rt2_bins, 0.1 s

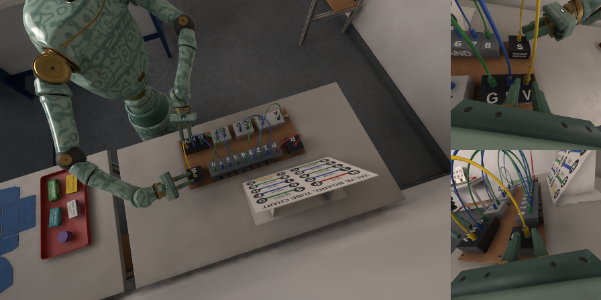R 587 -378 896, 60 72 -36, 77 -64 0, 24. L 499 -221 902, 31 -72 -62, -92 -39 0, 24. Base. Camera 863 -471 1801, -18 28 -94, 93 37 -7

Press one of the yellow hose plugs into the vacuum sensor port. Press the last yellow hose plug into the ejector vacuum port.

0 126 125 137 128 128 128 200 127 131 138 128 128 128 200 128 128 128
